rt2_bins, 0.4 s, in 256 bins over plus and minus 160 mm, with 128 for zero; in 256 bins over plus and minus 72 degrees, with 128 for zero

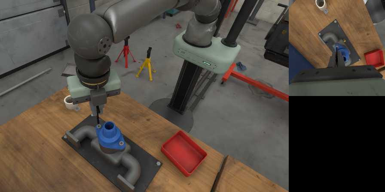R 758 -13 200, 0 -6 -100, -87 50 -2, 5. Base. Camera 944 229 583, -60 -33 -73, -58 81 11

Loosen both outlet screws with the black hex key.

0 128 129 122 128 128 128 255 128 128 128
